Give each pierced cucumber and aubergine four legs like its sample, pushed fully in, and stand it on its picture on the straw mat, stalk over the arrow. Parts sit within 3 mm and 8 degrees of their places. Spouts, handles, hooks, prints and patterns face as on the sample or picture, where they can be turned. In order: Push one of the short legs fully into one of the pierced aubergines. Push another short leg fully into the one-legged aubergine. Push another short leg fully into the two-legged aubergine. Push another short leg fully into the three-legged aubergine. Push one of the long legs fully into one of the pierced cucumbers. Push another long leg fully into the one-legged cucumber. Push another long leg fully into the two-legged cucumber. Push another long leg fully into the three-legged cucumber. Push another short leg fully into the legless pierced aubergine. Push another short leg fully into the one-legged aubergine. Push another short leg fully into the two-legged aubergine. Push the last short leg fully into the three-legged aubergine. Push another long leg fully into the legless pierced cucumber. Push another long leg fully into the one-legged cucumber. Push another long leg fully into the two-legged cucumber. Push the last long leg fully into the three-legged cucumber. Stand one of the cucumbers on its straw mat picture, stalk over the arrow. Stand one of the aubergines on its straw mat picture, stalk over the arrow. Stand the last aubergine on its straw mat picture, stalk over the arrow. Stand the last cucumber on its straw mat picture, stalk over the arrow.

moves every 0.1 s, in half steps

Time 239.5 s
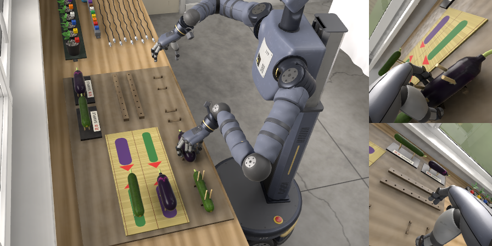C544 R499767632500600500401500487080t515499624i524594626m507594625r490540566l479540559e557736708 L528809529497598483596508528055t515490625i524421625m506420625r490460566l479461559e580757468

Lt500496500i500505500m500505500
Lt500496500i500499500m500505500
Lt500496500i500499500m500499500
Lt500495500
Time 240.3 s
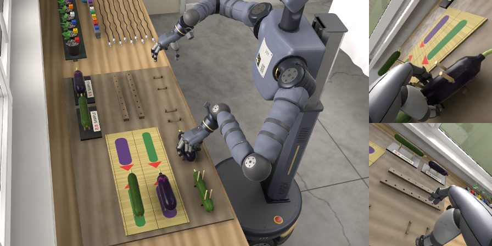C544 R499767632500600500401500487080t515499624i524594626m507594625r490540566l479540559e557736708 L528810529497598483596508528045t515484624i524424625m506424625r490460564l479461558e580757468

Lt501480496i499510498m500512497r500500497
R500500500498500499500 L500498500i499510499r500500497l501499497
R500498496495502496500 L500490500r500500497
R500496491492504494500 L500478500r500500497l500500498
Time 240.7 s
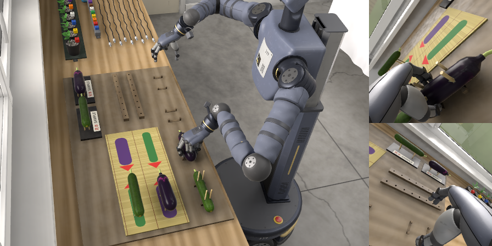C544 R499767632501600499401501488080t515499624i524594626m507594625r490540566l479540559e557736708 L528809529497598483596508528042t516483624i523425625m506426625r490460561l479460555e580757468

R499494482485508489500e490496493 L500462500r500500497l500500498
R500492476481510483500 L498450499503500499500
R502490472478512481500 L497446503507496499500
R501490470474512480500 L497448507512492499500r499499498l500499499
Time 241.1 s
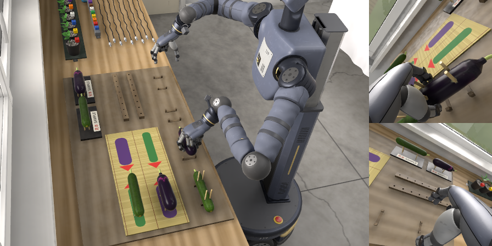C544 R500765627512598485401511494080t515499624i524594626m507594625r490540566l479540559e554737706 L528800529497599485595507529042t515483624i523426626m506426625r491460558l479460553e579754467

R500490471472512479500 L493454515519486497500e487488501
R500490471474512480500 L492460518525482498500e488490501
R501490470474512480500 L492464518528480497500r500498499l500499499
R501492468475512478500 L492464518528480495500
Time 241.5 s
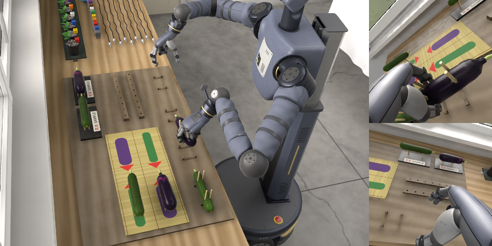C544 R500763620523592467403524499080t515499624i524594626m507594625r490540566l479540559e552739703 L527792533499600499592501539042t515483624i523426626m506426625r490459557l478459552e577752467

R501492470475514478500 L491466520528480495500
R501492470474514480500 L491466520528480497500
R501492470474512480500 L491466520528480497500
R502492470474512480500 L492466518528480495500
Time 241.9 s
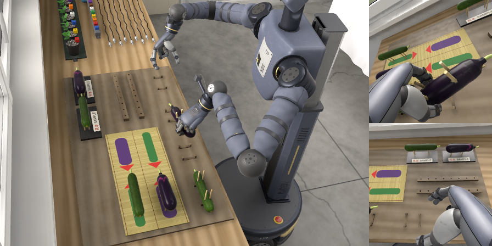C544 R501761612534577446409542502080t515499624i524594626m507594625r490540566l479540559e550742701 L525783539501597523584487553042t515483624i523426626m506426625r490458556l478458551e575752468

R502494470472512479500 L492468518528480495500
R501494468472512479500 L492468518528480497500
R501492468474514480500 L491468520528478497500
R502492470474514480500 L491468520529478498500
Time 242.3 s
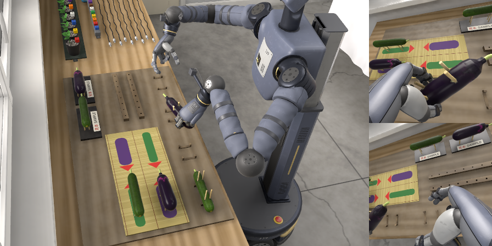C544 R501758604539558428417556501080t515499624i524594626m507594625r490540566l479540559e550746699 L523776544498590543574472561042t515483624i523426626m506426625r490458556l478458551e574754470

R503494469474512480500 L494468519529480498500e498502505
R504494467475512478500 L494468519528480497500e494502504
R503494469475512478500 L493468521528480497500
R503494469474512480500 L493468521528480495500
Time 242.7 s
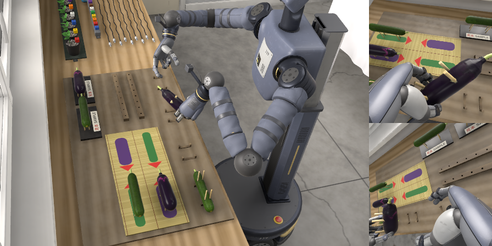C544 R502756597539536416428569496080t515499624i524594626m507594625r490540566l479540559e551751696 L521769549492579560563457565042t515483624i523426626m506426625r490458556l478458551e573755471

R503494469474514480500 L493468521528480495500
R506494468474514480500 L493468521528480497500
R506494468474512480500 L495470520528480497500
R504494467474512480500 L495470520529480498500
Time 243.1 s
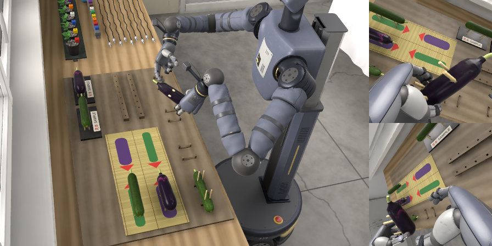C544 R503754589535513407438578488080t515499624i524594626m507594625r490540566l479540559e553756694 L519762554484565574552442563042t515483624i523426626m506426625r490458556l478458551e572758474

R505494465474512480500 L495468522529480498500
R507494466474512480500 L493468521528480497500
R506494468474512480500 L495472522526482496500
R504494471478512481500 L495474520524482495500
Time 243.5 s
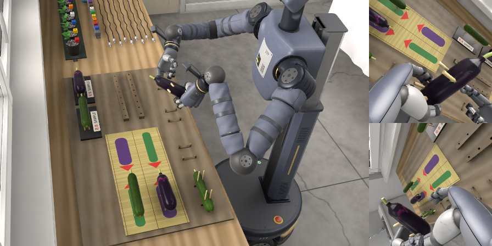C544 R504752582526490404450583477080t515499624i524594626m507594625r490540566l479540559e555763690 L517754559473549583541428556042t515483624i523425626m506426625r490458556l478458551e571761478

R504496477484508486500 L496480514519486497500
R502498486489506491500 L499486508512492499500
L500492504506496501500
L499498502
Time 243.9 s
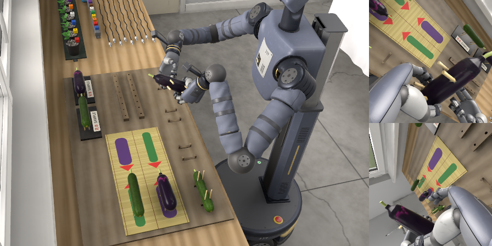C544 R504751578520480404455585472080t515499624i524594626m507594625r490540566l479540559e556766688 L516751561468541585536422551042t515483624i523425626m506426625r490458556l478458551e570763480

hold
hold
R504496491502500501500t500505500i500496500m500496500
R507494479506502501500t500506500m500495500e485488495
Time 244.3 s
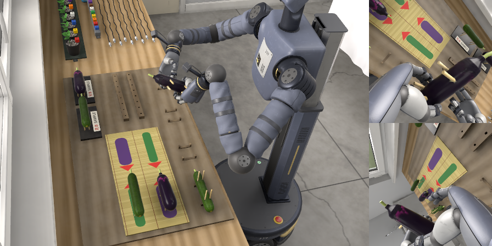C544 R504751578520480404455585473078t515500624i524594626m507593625r490540566l479540559e556766688 L516751561468541585536422551042t515483624i523425626m506426625r490458556l478458551e570763480

R509490465511502500500i500496500m500495500
R510484454513504501500t500505500i500496500m500495500
R512484448513504501500t500505500i500496500m500495500
R513486451513502501500t500505500i500496500m500495500
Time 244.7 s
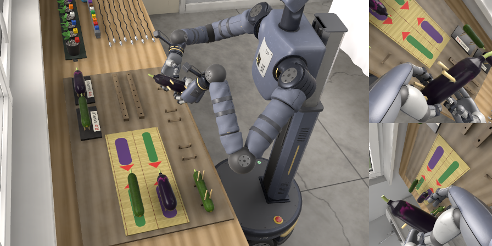C544 R506749570518487403454586480066t515506624i524589625m507587625r490540566l479540559e549763683 L516751561468541585536422551042t515483624i523425626m506426625r490458556l478458551e570763480

R508492462509502500500t500505500i500496500m500495500
R505496474t500505500i500495500m500495500
R504498486t500504500i500495500m500495500
R503498493t500504500i500495500m500495500 Li500509498m499510498
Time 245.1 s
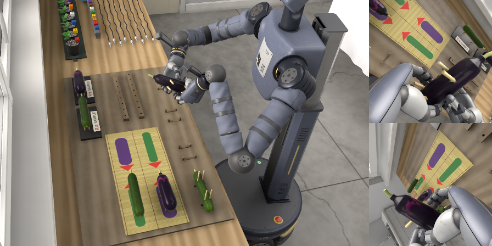C544 R508747562517492402454587485053t515513624i524582625m506580625r490540566l479540559e545763678 L516751561468541585536422551042t515483624i523425626m506426625r490458556l478458551e570763480

Rt500504500i500495500m500495500
Rt500504500i500495500m500495500
R500500500t500504500i500495500m500495500
Rt500504500i500495500m500499500
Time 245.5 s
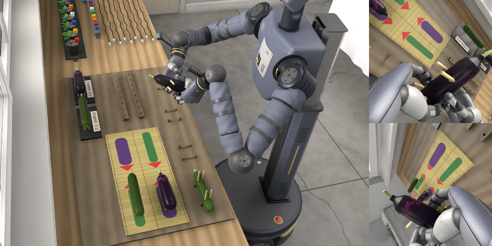C544 R508747562517492402454587485044t515516624i524576626m506575626r490540566l479540559e545763677 L516751561468541585536422551042t515483624i524425625m505425625r490458556l478458551e570763480

Rt500499500i500495500
Ri500498500
Rt500507499i500497499m500495498r500500499
Rt501514498i499494499m500492498r500500497l500500498
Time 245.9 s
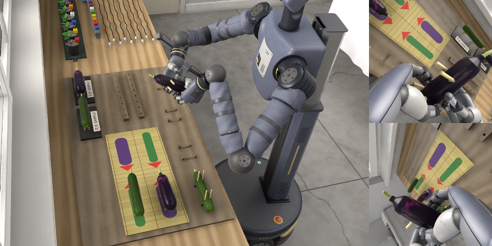C544 R508747562517492402454587485043t515516624i524574626m506575625r490540566l479540559e545763677 L516751561468541585536422551042t515483624i524425625m505426625r490458556l478458551e570763480

Rt501519497i499492498m500490497
Ri499492498r500500497l501500497
Ri499491498r500500497
Rr500500497l501501498
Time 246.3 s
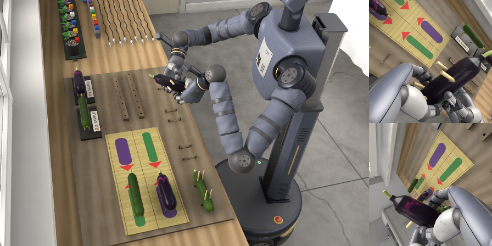C544 R508747562517492402454587485040t515518624i523573625m507574625r490540562l479540556e545763677 L516751561468541585536422551042t515482624i524425625m505426625r490458556l478458551e570763480

Rr500500497l500500498 Lt500486498i499507499m500508498
Lt500495500i500502500m500503500
Rr500501497l500500498 L501498498t500501500i500499500m500499500
Lt500502500i500498500m500498500
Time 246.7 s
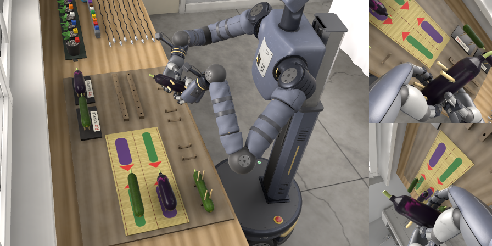C544 R508747562517492402454587485040t515518624i523573625m507574625r490540559l479540554e545763677 L516751561468541585536422551044t515484624i524424626m505425626r490458556l478458551e570763480

L503498499t500503500i500497500m500497500
Rr500501498l500501498 L504494491t500504500i500496500m500496500
L509490480t500509500i500490500m500489499r500500503l500502504
L515482461m500491499r500501504l500501503
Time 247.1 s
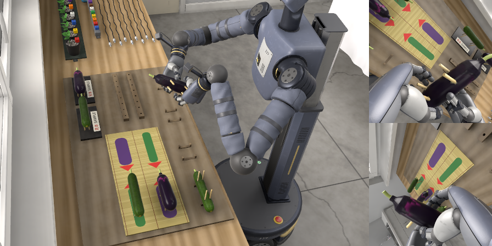C544 R508747562517492402454587485040t514518624i523573625m507574625r490541557l478541551e545763677 L517749558468541585536422551060t515491624i524416626m506416625r490458558l478460553e572762478

Rr499501499l500501499 L519476447t500505500m501494500r500502507l501502506
R499500497502500501500 L523476440497502501500r500501504
R496502498505498504500 L523480440496504500500r500500503l500500503
R489506495508496510500 L521492444490508502500r500500502l500500502
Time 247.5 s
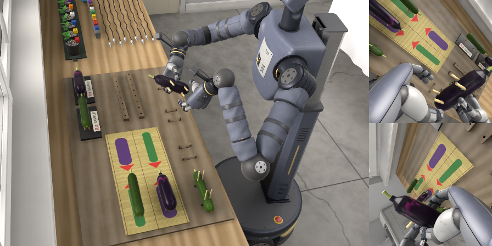C544 R507748561519495402452586486040t514518624i523573625m507574625r490542556l478542551e544763677 L522745545469543585538424553066t515494624i524413626m506412626r490459563l478461558e580758469

R481512489513492515500 L517508448486512502500r500500502
R474516484520490520500 L513522451480514504500r500500502
R471520482522488525500 L512528455478516505500r500500502l501500501
R469520482523488526500 L513530456478518505500r500501501
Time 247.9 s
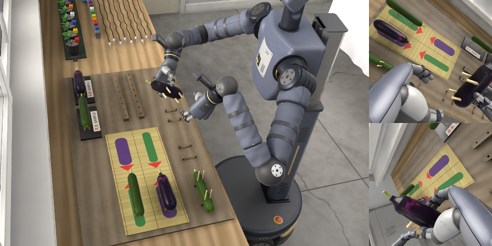C544 R502753558526512404439579494040t514518624i523573625m507574625r490542556l478542551e539759673 L525750534477555581546433559066t515494624i524413626m506412626r490459566l479461559e590754462

R469520482523488526500 L513532457478518505500
R469520482523488526500 L513532457478516505500
R469522482523488526500 L513532456476516505500
R469522482523488526500t503518497m499491498r500501500 L513532456476518505500
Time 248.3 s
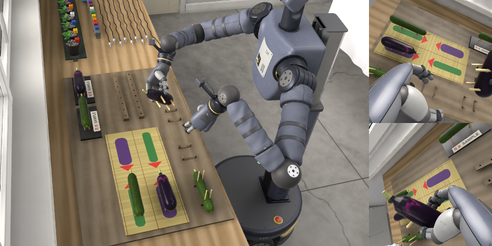C544 R495758554530534411425566500040t514518624i523573625m507574625r490542556l478542551e533754666 L529758524485567572557446562066t515494624i524413626m506412626r490460566l479461559e601749456

R470520480523488526500 L513530457478518505500
R470520480523490526500 L513530457478518505500
R471520481523490528500 L513532457476516505500
R471520481523488528500 L513532457476516505500
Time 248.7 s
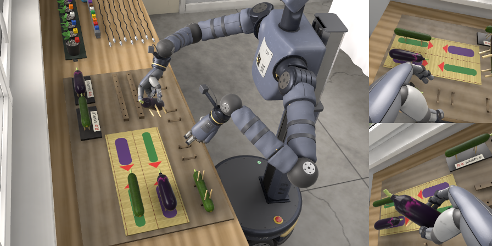C544 R488764550529555421413549503040t515518624i523573625m506574625r490543556l478542551e528749659 L532765515491578562567459562066t515494624i524413626m506412626r490460566l479461559e612742452

R471522481523488526500 L514532458478518505500
R471522481523488526500 L515532456478518505500e545430483
R471520481523488526500e484474467 L515532456476516505500e537426486
R473520481522490525500t501518497e486476467 L513530462478516505500e531462494
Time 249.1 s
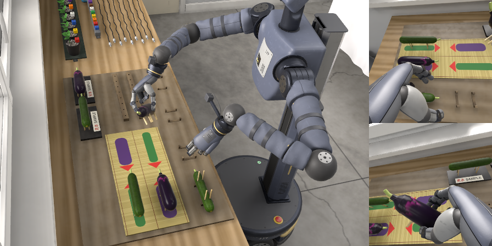C544 R482769546523573435405531501040t515518624i523573625m506573625r490543556l478542551e525745652 L535772505495588548576472559066t515494624i524413626m506412626r490460566l479461559e621729449

R475518482520490524500 L511528466480516504500e531514505
R476520480522490525500 L513530462479516504500
R472520479523488526500 L515532456478516505500
R472522479523488526500 L515534456478516505500
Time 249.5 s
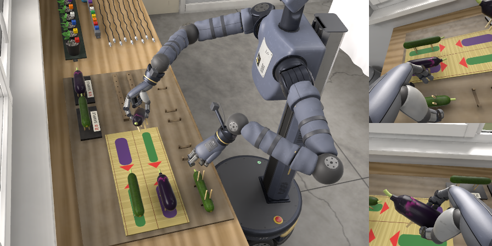C544 R476774543514584448401515497040t515518625i523573625m506574625r490543556l478542551e523741644 L537778497497593536583482553066t515494624i524413626m506412626r490460566l479461559e629735451

R474524480522488525500 L514534458476516505500
R474524480522488525500 L514534458476516505500
R471522481523488528500 L516534459476518505500
R474522480523488528500 L516534459476518505500
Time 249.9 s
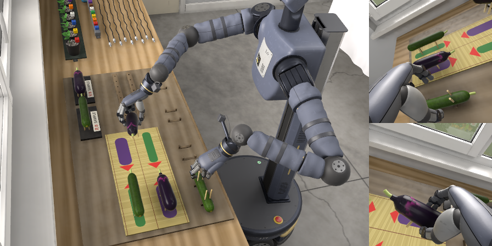C544 R469780538499594466401494487040t515518625i523573625m506573625r490543556l478542551e523739635 L541787486497598517590495542066t515494624i524413626m506412626r490460566l479461559e638742455

R475524478523488526500t500518496i500492499 L516532459478516505500
R474524480523488526500 L515532461478516505500
R474526480522490525500 L513530462479516504500
R479532484519492522500 L511524470483512503500
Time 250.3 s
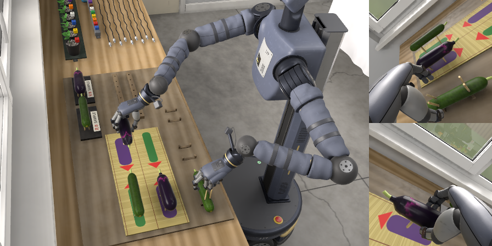C544 R463787534483597482405479477040t514518624i524573625m506574625r490543556l478542551e524738625 L544794476496600502595504531066t515494624i524413626m506412626r490460566l479461559e646745459

R485540489514492517500e509506471 L507516479489508504500
R492546494508494510500 L504510491495506502500
R496550498
R500544500 L500500500498500499500
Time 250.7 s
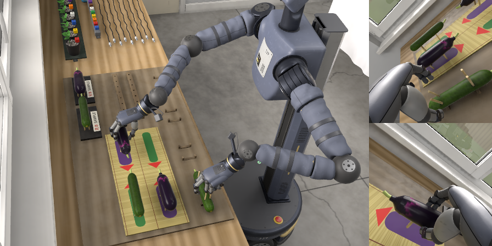C544 R461797533478597486407475472040t514518624i524573625m506574625r490543556l478542551e526741620 L544796474494600498596506528066t515494624i524413626m506412626r490460566l479461559e649745460

R501530503 L500498500
R502514501
hold
R500498500
hold
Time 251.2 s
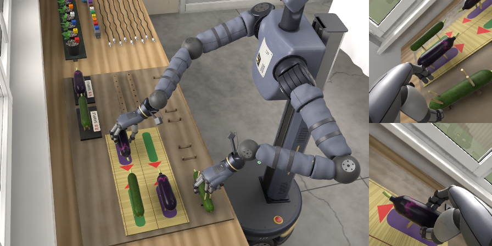C544 R461800533478597486407475472040t514518624i524573625m506574625r490543556l478542551e527744619 L544796474494600498596506528066t515494624i524413626m506412626r490460566l479461559e649745460

hold
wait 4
R500500500498502499500
R498504499495502496500
R496508498496502494500
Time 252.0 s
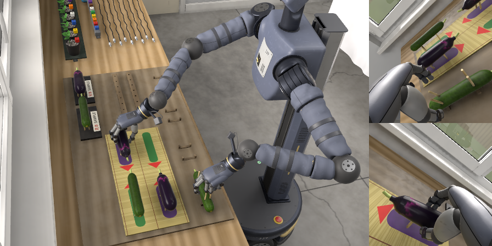C544 R460801533479597485407476474040t514518624i524573625m506574625r490543556l478542551e528744619 L544796474495600498596506528066t515494624i524413626m506412626r490460566l479461559e649745460

R496510498498502495500
R500508500
R502504501
hold
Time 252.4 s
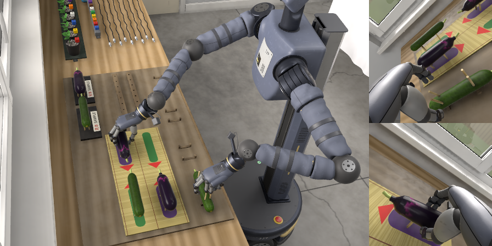C544 R460802533481597484406477475040t514518624i524573625m506574625r490543556l478542551e528745618 L545796474494600498596506528066t515494624i524413626m506412626r490460566l479461559e649745460

Rt502518497
hold
hold
R499504502t501509498i499496499m500495499 L499508502t500494500i500505500m500505500e497494497
Rt499500500i500499500m500499500 L499520502501500498500
